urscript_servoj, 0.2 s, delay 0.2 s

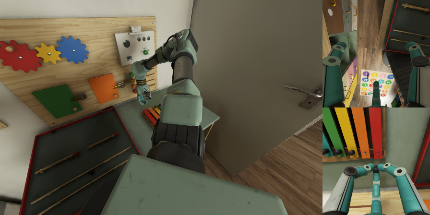R joints -8 112 -26 92 133 -66 -6, 323 -626 112, 0 0 -100, 96 27 1, 9, tips 0 -13 146, 10 6 146, -10 6 145. L joints 113 19 -103 70 -105 113 -78, 577 117 291, 0 0 -100, 0 -100 0, 142, tips 0 82 147, 71 -41 147, -71 -41 147. Torso joints 248. Base. Head -75 41. Camera 47 -84 591, 20 -72 -66, -96 -27 0
servoj([-0.1470, 1.9501, -0.4476, 1.6049, 2.3156, -1.1606, -0.1115]) # right
rq_move(239) # right
set_thumb([0.000, -0.013, 0.146]) # right
set_index([0.010, 0.006, 0.146]) # right
set_middle([-0.010, 0.006, 0.145]) # right
servoj([1.9722, 0.3337, -1.8032, 1.2184, -1.8327, 1.9732, -1.3688]) # left
rq_move(0) # left
set_thumb([0.000, 0.082, 0.147]) # left
set_index([0.071, -0.041, 0.147]) # left
set_middle([-0.071, -0.041, 0.147]) # left
set_torso([0.248])
set_base([0.000, 0.000, 0.0000])
set_head([-1.3013, 0.7232])

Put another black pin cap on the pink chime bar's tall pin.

servoj([0.2204, 1.9783, -0.9507, 1.4956, 2.4343, -1.1267, -0.5401]) # right
rq_move(255) # right
set_thumb([0.000, 0.003, 0.137]) # right
set_index([-0.007, -0.008, 0.134]) # right
set_middle([0.007, -0.004, 0.134]) # right
servoj([1.9720, 0.3328, -1.8038, 1.2171, -1.8332, 1.9729, -1.3695]) # left
set_base([0.000, 0.000, -0.0001])
set_head([-1.2989, 0.7236])
